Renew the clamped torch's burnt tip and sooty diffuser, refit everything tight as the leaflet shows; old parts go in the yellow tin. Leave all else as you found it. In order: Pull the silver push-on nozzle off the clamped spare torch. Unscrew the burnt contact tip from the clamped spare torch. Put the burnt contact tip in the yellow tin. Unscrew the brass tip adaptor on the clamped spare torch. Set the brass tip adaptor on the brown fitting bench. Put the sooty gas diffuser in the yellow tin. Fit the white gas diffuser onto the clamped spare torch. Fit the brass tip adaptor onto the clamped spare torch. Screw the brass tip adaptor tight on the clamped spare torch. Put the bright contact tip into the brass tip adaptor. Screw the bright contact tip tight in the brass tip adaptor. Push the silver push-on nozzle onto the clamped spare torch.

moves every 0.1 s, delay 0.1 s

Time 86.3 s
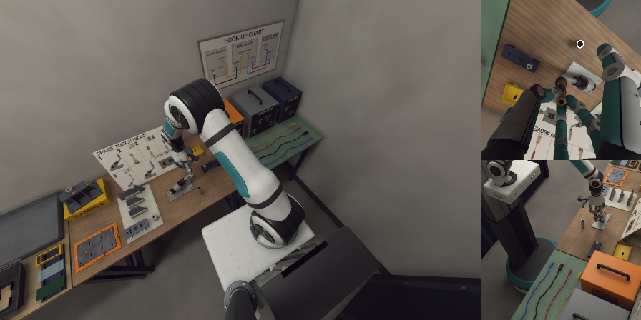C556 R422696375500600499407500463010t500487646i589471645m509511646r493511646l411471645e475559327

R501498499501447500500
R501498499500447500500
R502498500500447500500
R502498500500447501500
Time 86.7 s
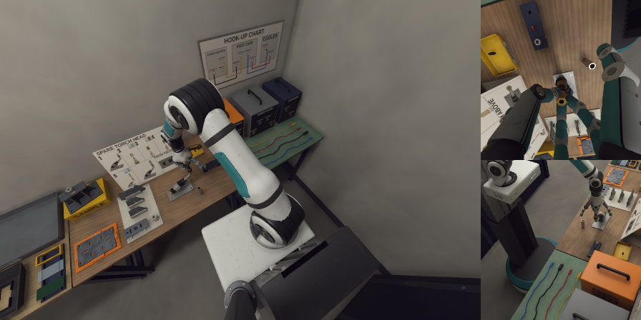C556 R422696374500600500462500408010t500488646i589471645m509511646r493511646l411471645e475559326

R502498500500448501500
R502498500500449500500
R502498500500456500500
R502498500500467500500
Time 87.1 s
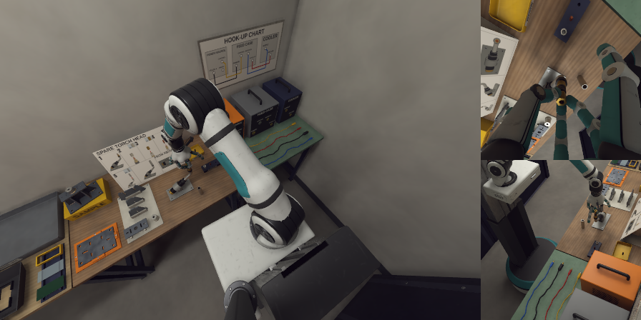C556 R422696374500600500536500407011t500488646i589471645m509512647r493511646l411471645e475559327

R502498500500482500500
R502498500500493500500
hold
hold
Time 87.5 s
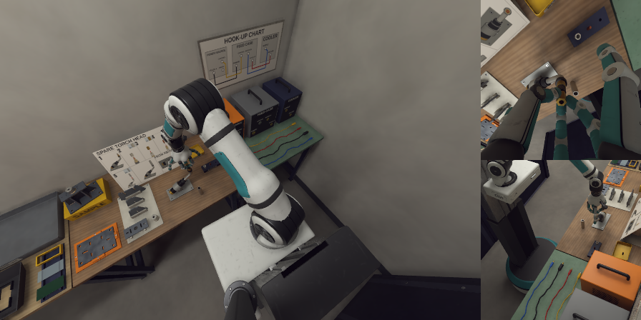C556 R422696374500600500557500418011t500488646i589471645m508512647r493511646l411471645e475559327

Rt500512493m494489494r507491494
R502498500500502500500t500505498m498496498r503497498
Rt500499500m500501500r500501500
R502499500500503500500
R502499500500512500500t500499499m500500499r500500499
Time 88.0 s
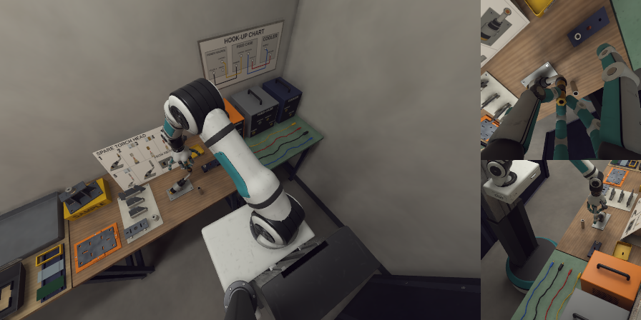C556 R422695375500600500556500417014t500486647i589471645m509513647r492513647l411471645e475559327

R502499500500524500500m501500499r500500499
R501499499500538500500t500498499m502502499r499502499
R501499499500548500500t500495500i507498497m503504500r497503499l493498497
R501499499500552500500i513496493m502503501r497503500l485495491
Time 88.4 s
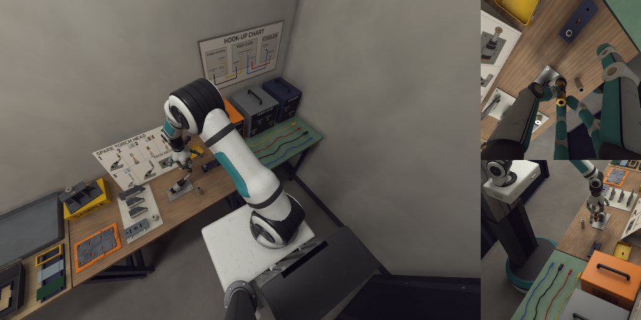C556 R422695375500600500526499403016t500485646i589471645m510513646r491514646l411471645e475559327

R502499500500553500500i513496492l485495490
R502499500500553500500i513496491l486495490
R501499499500553500500i511496492l490496492
R501499499500553500500i509497493l493497494
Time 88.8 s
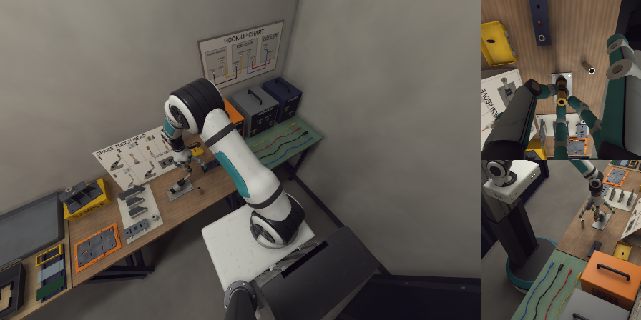C556 R422695375500600500450500414024t500480646i603467637m512517647r488516646l395466635e475559327

R501499500500552500500i505498495
R502499500500552500500i502499498l497499498
R502499500500553499500i504499496
R502499499500553500500i504499496
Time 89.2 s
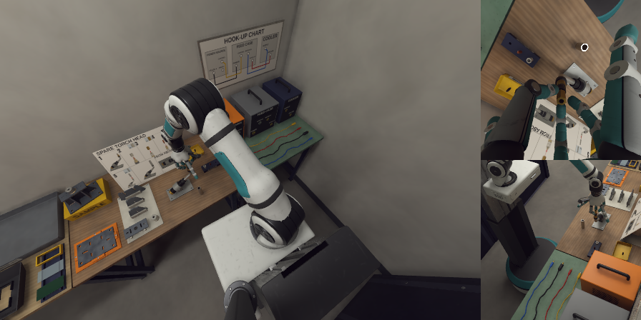C556 R422696375500600500403500475024t500480646i609465632m512517647r488517646l388463629e475559327

R501499499500553500500i503499497
R501499500500553500500i503499497
R501499500500553500500
R502499499500553500500
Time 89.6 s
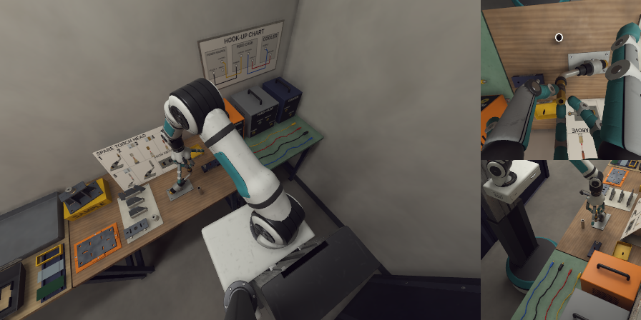C556 R422695375500600500414500551024t500480646i611464631m512517647r488517646l387463629e475559327

R502498499500553500500
R501498500500552500500i502499498
R501499500500552500500
R502500500500553500500
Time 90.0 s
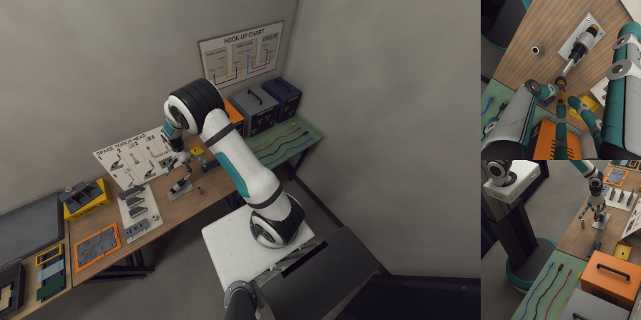C556 R422695375500600500476500597024t500480646i612464630m512517647r488517646l387463629e475559327

R502499499500553500500i500500499
R502499499500553500500
R501499499500553500500
R501499500500553500500
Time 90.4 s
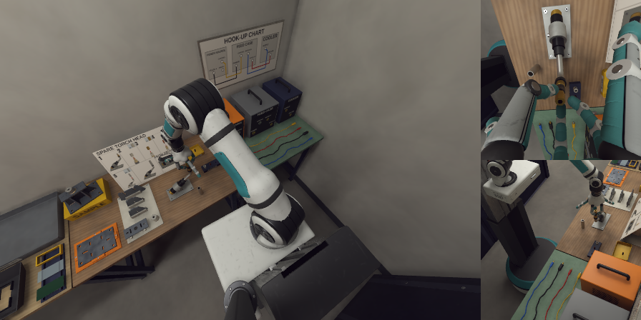C556 R422696374500600500561500580024t500480646i610464632m512517647r488517646l387463629e475559327

R501499500500553500500i502499498
R502499500501552500500i502499498
R502499499501552500500
R502498499500552500500i504499496
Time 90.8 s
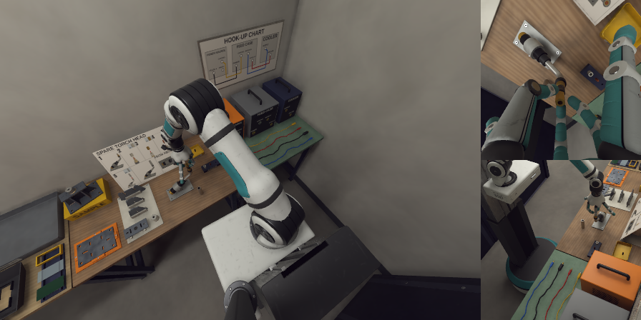C556 R422696375500600500599500513024t500480646i609464633m512517647r488517646l387463629e475559327

R501498499500546500500
R501499500500536500500
R501499500500521500500i502499498
R502499500500508500500
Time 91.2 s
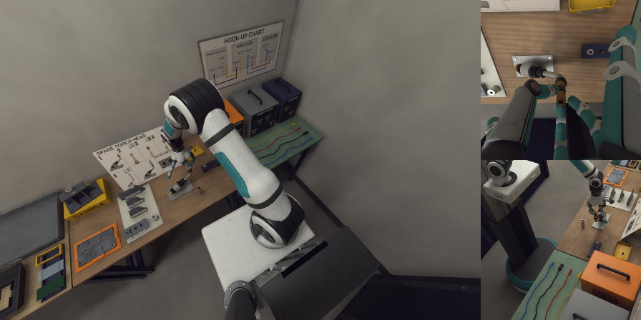C556 R422695375500600500589500454024t500480646i609465633m512517647r488517646l387463629e475559327

hold
Ri504499496
Rm499499499
Rt500503500m497496499r502497500
Rt500504500m497495499r502496500
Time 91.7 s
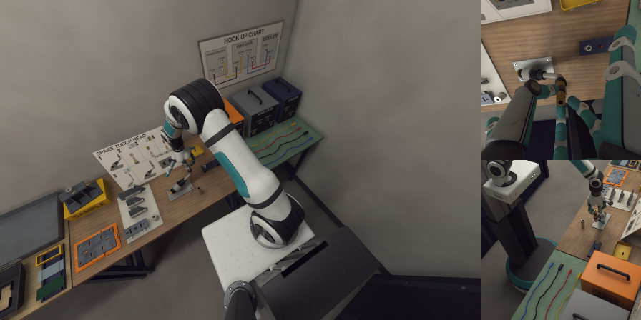C556 R422695375500600500587500451024t500480646i609465633m512516647r488517646l387463629e475559327

Rt500504500m497496500r502496500
Rt500504500m497496500r503496500
Rt500504500m497496500r500499500
Rt500504501m500500499r500500499
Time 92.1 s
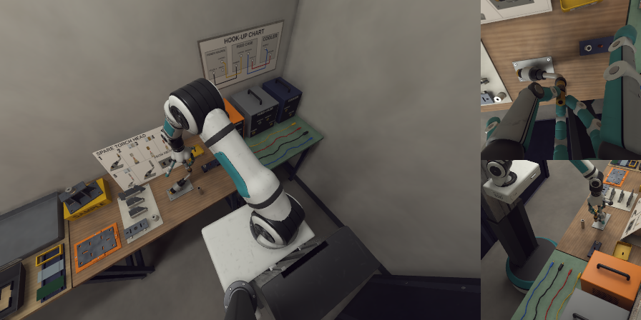C556 R422695375500600500587500451014t500486646i609465633m509512647r490513647l387463629e475559327

Rt500501500m499498499r502498499
Rt500506496i502499498m495494496r506492496l502501502
Rt500512491i499500501m492489493r509488493l505502505
Rt500515490i496501503m490487491r510487491l506502505
R501499499500492501500t500514491i495502504m491489492l506502505
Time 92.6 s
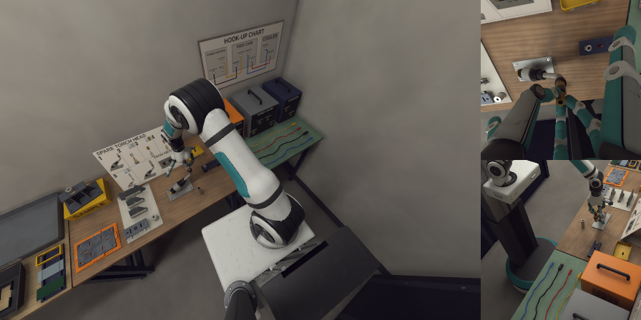C556 R422696375500600500587499451011t500487646i608465634m508510646r491512647l390464632e475559327

R501498499500480501500i494502504l506502505
R501498499500466500500i494502504r508488492l506502505
R501498499501455500500i494502504l506502505
R501498499500449501500i494502504
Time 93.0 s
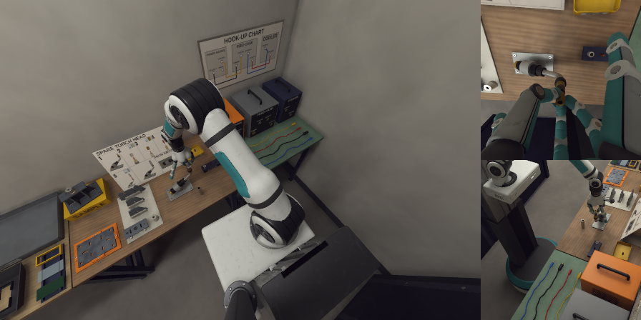C556 R422696374500600500597500477010t500488646i601467638m507510646r492512646l396466637e475559326

R501498499500447501500i493502504
R501499499500447500500
R502499499500447500500
R502498499500447500500i496501502
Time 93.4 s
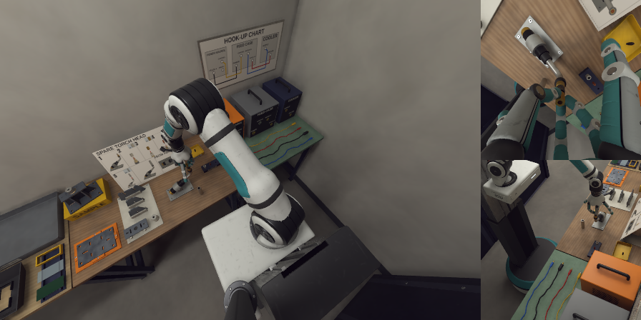C556 R422696374500600500580500560010t500488646i594469643m507510646r492512646l400468640e475559326

R502498499500447500500
R502499500500447500500
R502499500500447501500i498501501
R502498500499447501500
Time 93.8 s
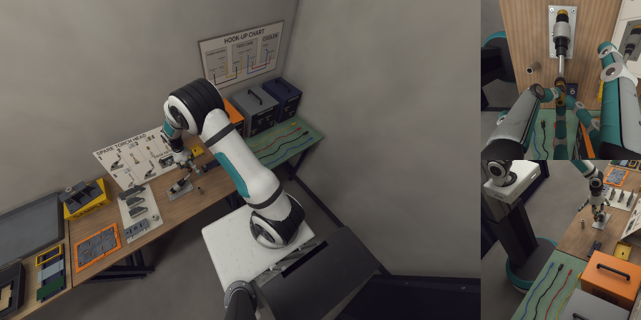C556 R422696374500600500513500599010t500487646i591470645m507510646r491512646l400468640e475559326

R502499500500447500500
R502499500500447500500
R502498500500447500500
R502499501500447500500
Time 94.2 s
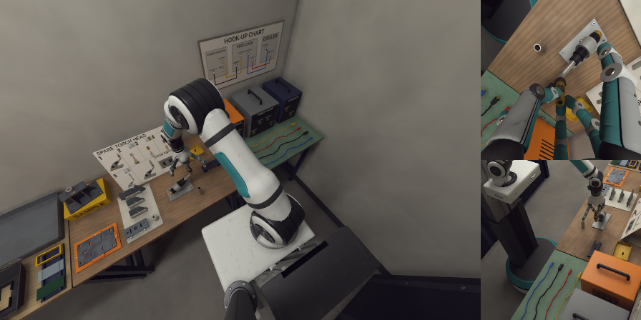C556 R422695374500600500446500584010t500487646i590471645m507510646r492511646l400468640e475559327

R502499501500447500500
R502499501500447501500
R502499501500447501500
R501499502501447500500
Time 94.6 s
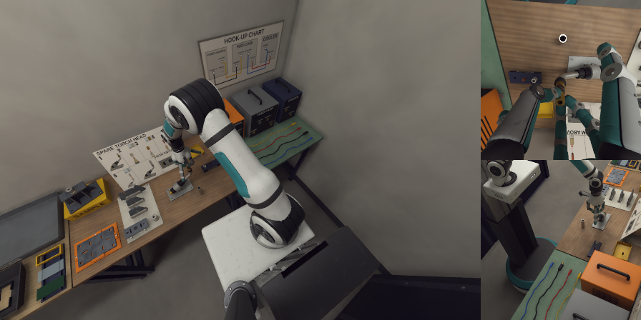C556 R422696374500600499402500521010t500487646i590471645m507510646r492512646l400468640e475559327

R501499502501447500500
R501499501500447501500t500515491m493490493r506488493
R501499502500447501500
R500499502501447500500
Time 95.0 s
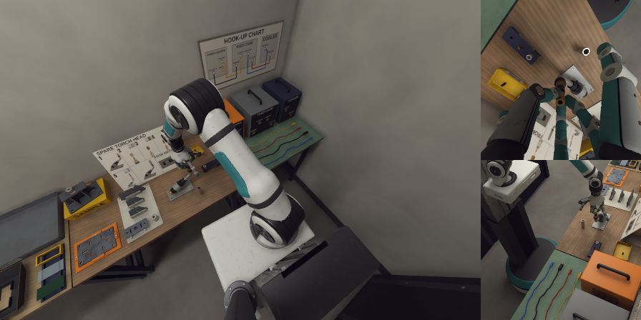C556 R422695374500600499422499437010t500487646i590471645m507510646r492512646l400468640e475559327

R500499501501447500500
R500499501500447501500
R500499501500447501500
R500499501501447501500
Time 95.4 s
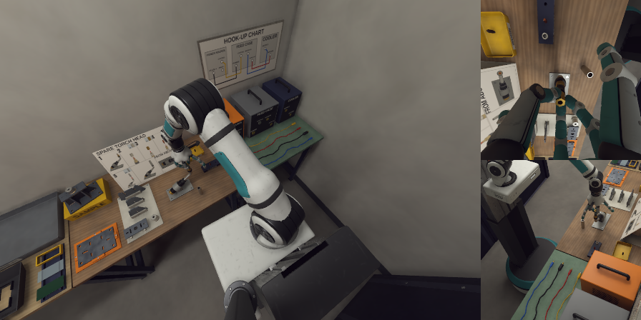C556 R422695374500600499480499402010t500488646i590471645m507510646r492512646l400468640e475559327

R500499500501452501500
R500499500500461500500
R500499500500474500500
R500499500500488501500
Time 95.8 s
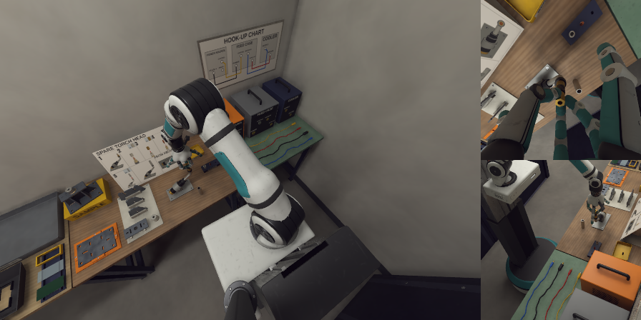C556 R422695375501600500552499415010t500488646i590471645m507510646r492512646l400468640e475559327

hold
hold
Rt500511493m494491495r506490494
Rt500504498m498497498r502496498
Rt500499500m500500499r499500500
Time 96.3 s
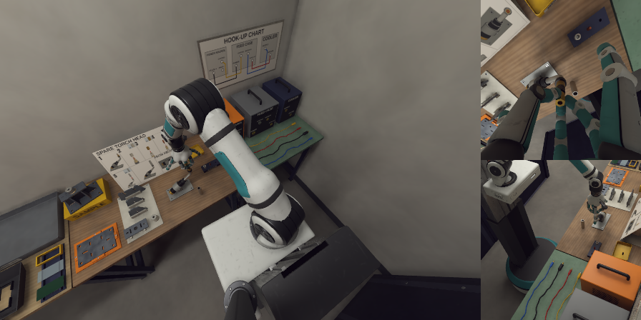C556 R422695375500600499557500418010t500488646i590471645m507510646r492512647l400468640e475559327

R500499499500504500500m500501500r499500500
R500500499500513500500t500499500r499500500
R501500500500524500500m500501500r499501500
R501499500501538500500t500498499m501501499r498502499
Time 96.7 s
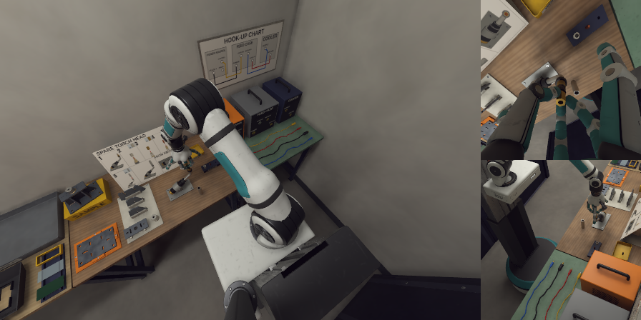C556 R422695374500600499550499414014t500486646i590471645m509512647r491513647l400468640e475559327

R502499500501548500500t500496499m502503499r497504499
R502499499500552500500r498503500
R502499499500553500500t500498500r499501500
R501499500500553500500t500499501i511496494l494498495
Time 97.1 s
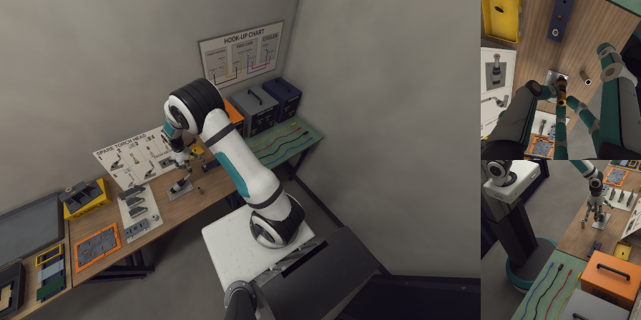C556 R422696374500600500487500401021t500482645i590471645m510514646r488516646l400468640e475559327

R501499500500553500500t500499501i513496492m501501500l491497493
R501499500500553500500t500499501i513496492m501501501l493498494
R502499499500553500500i512496491
R502499499500547500500t500499500i511497491l495498495
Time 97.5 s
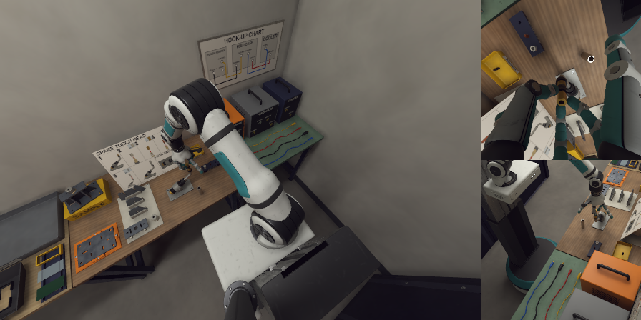C556 R422696375500600500420500440023t500481646i601467639m511516646r488516646l395466636e475559327

R501498500500536500500l494498494
R501498500500522500500i505499496
R501499499500509500500i502499498
hold
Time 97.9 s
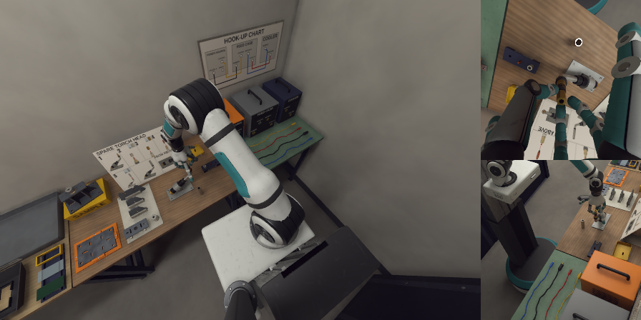C556 R422695375500600500400500491024t500480646i613464629m512516647r488516646l389464630e475559326

Rl499500500
R502499500
Rt500503500m497496499r502498500
Rt500504500r503497500
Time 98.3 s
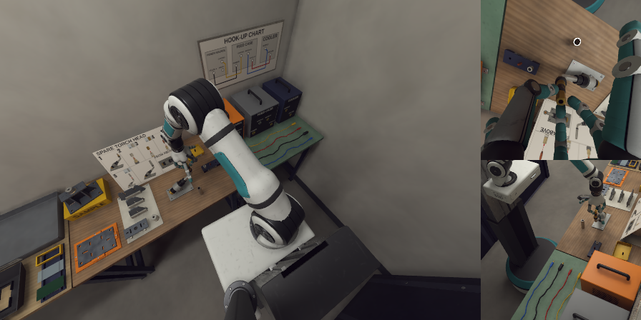C556 R422695374500600500400500491024t500480646i612464629m512516647r488516646l386463629e475559326

Rt500504500m497496500r503497500
Rt500504500m498496500r503496500
Rt500504500m497496500r503496500
Rt500501500m500499500r503496500
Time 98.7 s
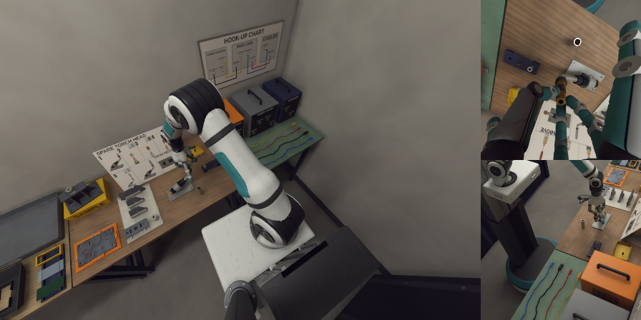C556 R422695375500600500400500491015t500484646i612463629m509512647r491513647l387464629e475559327

Rt500499500m500500499r503496500
Rt500504498m497496497r502497498
Rt500511495i496501503m494491495r504494495l503501502
Rt500513493i494502505m493489494r505492494l507502506
R502499499500492501500i494502505
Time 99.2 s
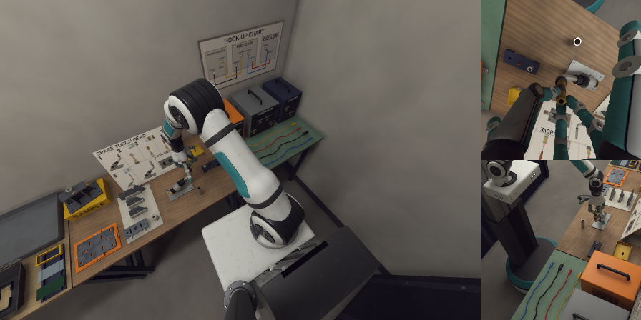C556 R422695375500600500400500491011t500486647i611464630m508512647r493510647l388464630e475559326

R502499499500478501500i494502505l506502505
R502498500500468500500i494502505r506493494l506502505
R502498500500465500500i494502504l506502505
R501497500500474500500i494502504m496487494r509493494l506502504
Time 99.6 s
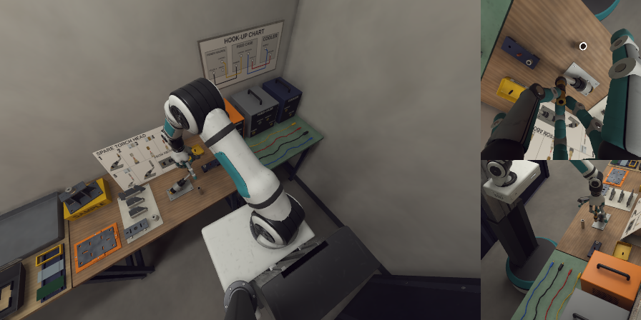C556 R422695374500600500409500458011t500487646i603466637m506513647r490509646l396467637e475559327

R501495500500488500500t500510494i494502504m498487494r510494494
R501495500t500511494i493502504m499486494r512494494
Rt500513492i493502504m498484492r513493492l504501502
Rt500515491i493502504m495485491r514492491l505501503
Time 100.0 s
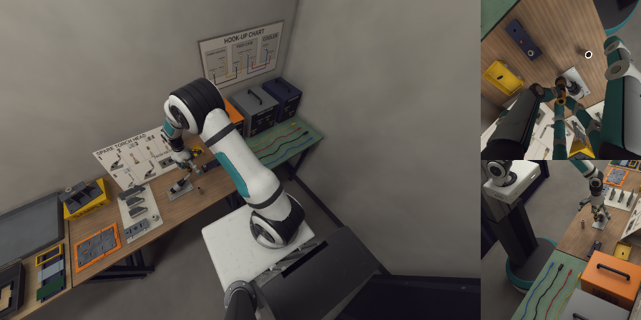C556 R422695374500600499418500443011t500486646i597468641m507512647r490509646l402468641e475559326

Ri495502503m488488490r511491492l505502503
Rt500512493m486491491r507492494l504501502
R504492499501501502500i498501501
R507481499504502504500m486491491l502501501
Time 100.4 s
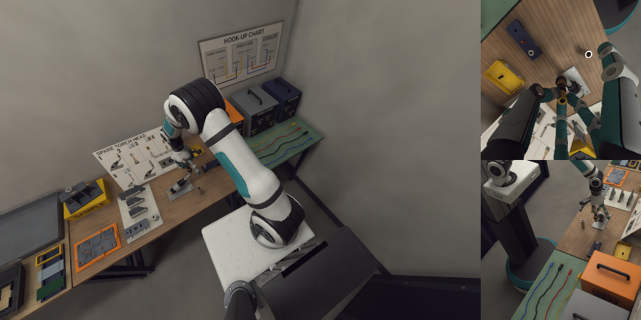C556 R422694374500600500418500443011t500487646i590471645m512509647r494510646l408470644e476558326

R520480499507505507500r508492494l502501501
R538489499510508510500
R551504499509511510500
R555519499506514508500t500513493m486490491r510492493l502500500
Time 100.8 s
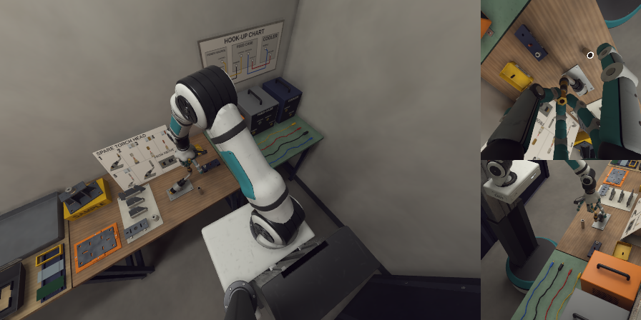C556 R430688375490599510414497449011t500487646i589471645m511510647r493510646l409471645e484549321

R551532500501516503500
R546539501496517498500t500513492m485489490r511491492
R540545501492518496500t500514492m484489489
R535549501491518495500r512491492
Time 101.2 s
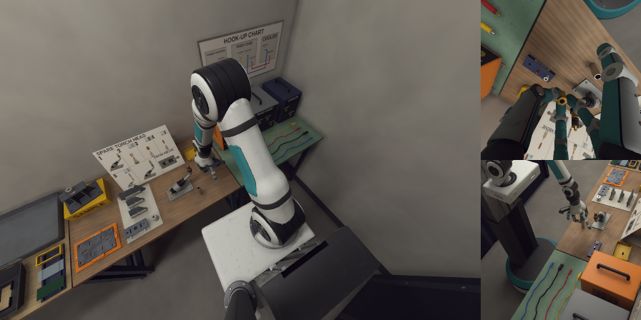C556 R451701375488598515405493470011t500488646i589471645m510511647r493510646l411471645e489550327

R530552500492517495500
R524555500492517495500
R517556500493515496500
R511555500496512498500
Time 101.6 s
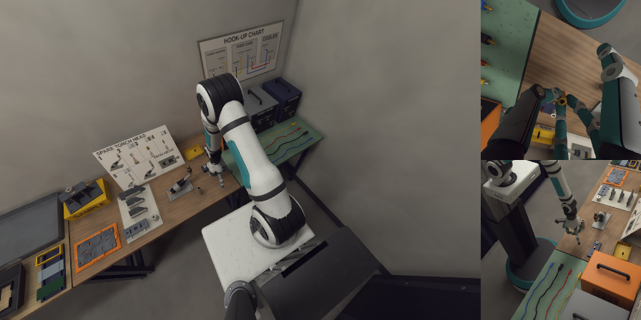C556 R465727375498600502400498499011t500488646i589471645m510511647r492511646l411471645e484571345

R506546499499509499500
R503533499t501513492m483489489
R501518499501502500500
R501507499r513492491
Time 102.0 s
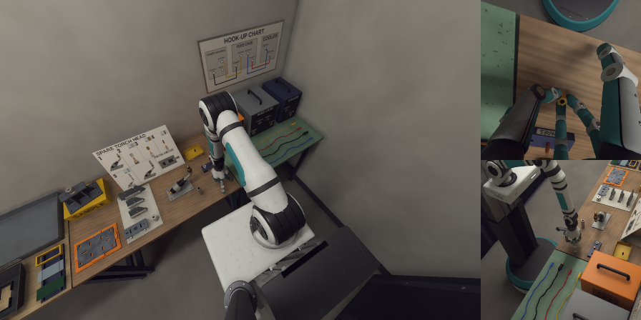C556 R467744374500600500400500510011t500488646i589471645m510511647r492511646l411471645e482583351

R501500500
hold
hold
hold
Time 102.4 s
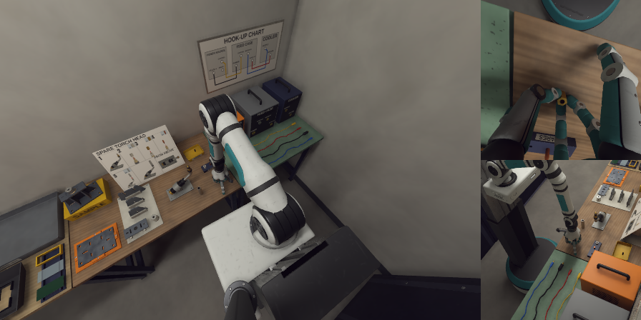C556 R467746375500600500401500511011t500488646i589471645m509512648r493511646l411471645e481585351

R502499500499500501500
R502499501495500503500t501512492m483488488r514492492
R501500502493500504500
R501501501495500503500
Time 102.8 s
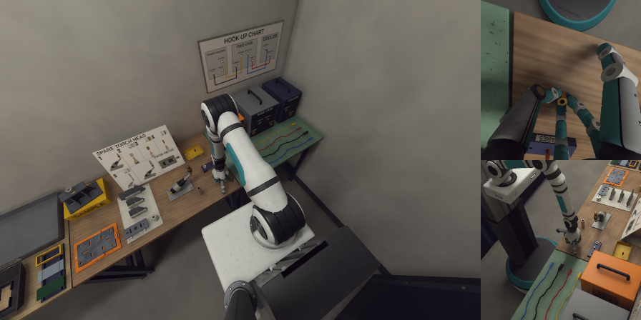C556 R467746375498600496401498511011t500488646i589471645m509512648r493511646l411471645e483585352

R501502500
R501502499
R501502499
R501499499t501512493m482488487r514491491
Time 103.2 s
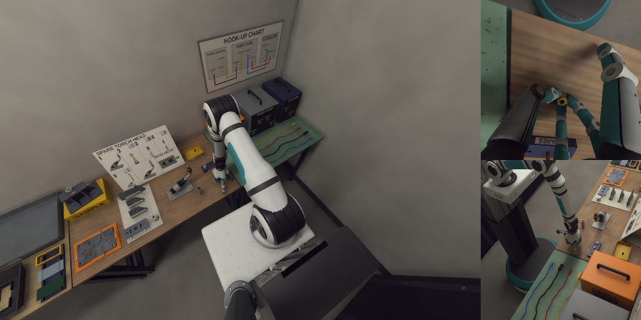C556 R467747375496600493401497511011t500488645i589471645m509512647r493511646l411471644e484587354

hold
hold
hold
Rt501512493m491486491r509492493
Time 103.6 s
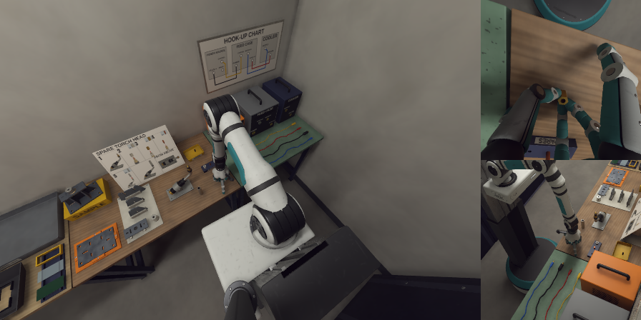C556 R467746375496600493401497511009t500488646i589471645m502513646r496511645l411471644e484586353

hold
Rt500506497m496493496r505496497
Rt500501500m500501500r501500500
Rt500500499r500501500
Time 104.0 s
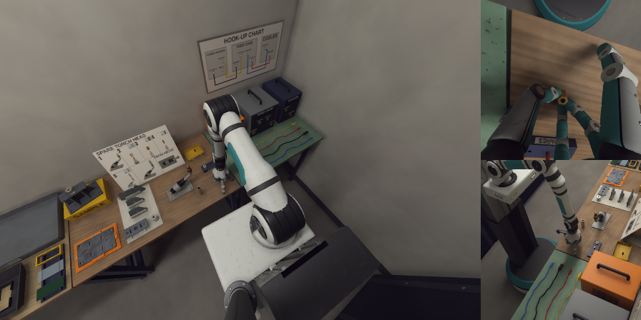C556 R467746375496600493401497511010t500487646i589471645m503513646r496511646l411471644e484586353

Rt500500499m500501499
Rt500499499m500500499r500501499
Rt500499500i502499499m501500500r499501500l498499499
Rt500495500i504499498m505503500r495505500l496499498
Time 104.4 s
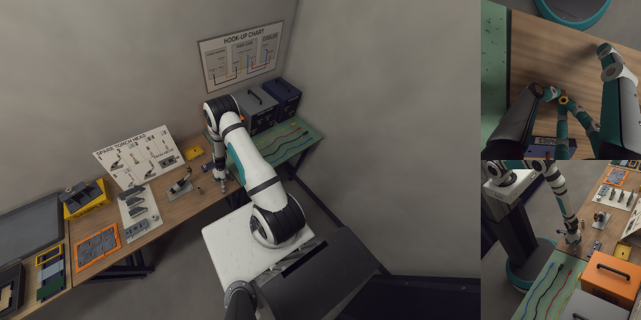C556 R467746375496600493401497511013t500486646i589471645m503515646r495512646l411471644e484586353

Rt500491500i513496493m510505500r491507500l489497494
R501492500t500489501i513496492m510507500r490509501l481494488
R501479500501500500500i513496491m508505501l486496491
R500463499503500500500i511496491l488496491
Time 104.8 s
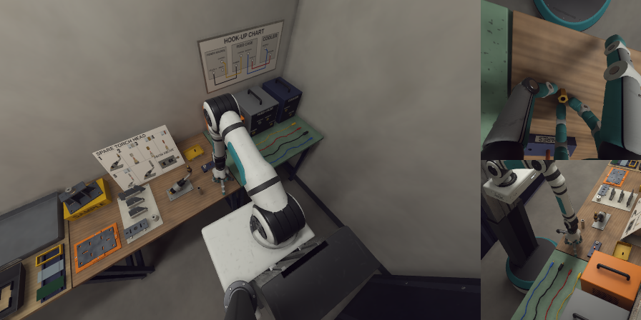C556 R467744375496600493401497511032t500476646i601467639m513520646r486519646l397466637e484585353

R497451499506500500500i509497492
R492445498508500500500i507498495m501500500l495498496
R487444498509500501500r501500500
R481446499509500503500l499500499
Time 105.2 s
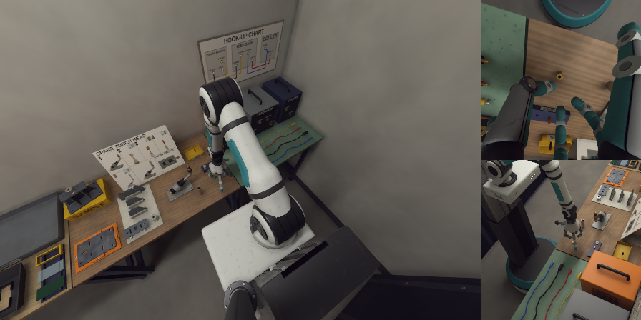C556 R464723375496600503401496511038t500473647i612464630m516522647r483522647l387463629e486568344

R476449499507500504500
R470453498506500506500
R465456498506500507500l497499497
R460461498505500507500l497499497
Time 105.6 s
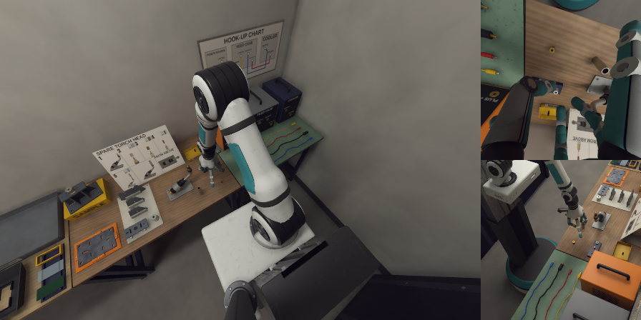C556 R452702375489598514401487510038t500473647i613464629m516522647r484522647l390464632e488552329

R455467499503500506500
R452477499502500505500
R452488499500499504500
R461500498
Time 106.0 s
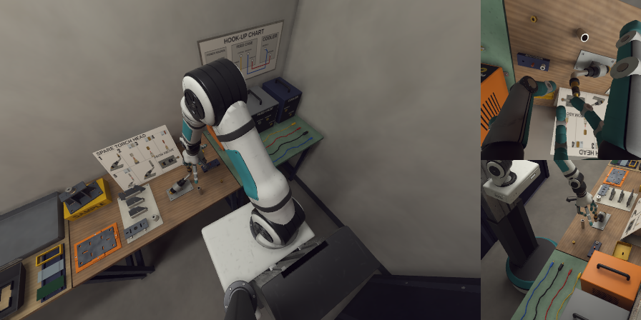C556 R429690375481596518403479509038t500473647i613464629m516522647r484522647l389464631e485547320

R476510499
R490512499
hold
hold
